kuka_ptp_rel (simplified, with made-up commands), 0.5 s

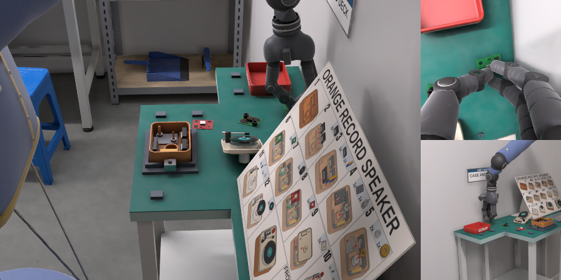R joints 130 -6 -132 98 -45 24 -154, 755 159 834, 17 -4 -98, 95 -24 18, 0, tips 0 -7 175, 15 9 178, -15 6 177. Torso joints 482. Camera 510 -900 1505, 4 81 -59, 100 -5 0

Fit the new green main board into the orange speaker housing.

PTP_REL {A1 5.03, A2 3.54, A3 2.95, A4 9.56, A5 -0.38, A6 -1.07, A7 4.43}
SET_thumb({thumb_x 0.0, thumb_y 3.4, thumb_z -1.4})
SET_index({index_x 0.0, index_y -2.4, index_z -1.2})
SET_middle({middle_x 0.0, middle_y -3.5, middle_z -1.3})
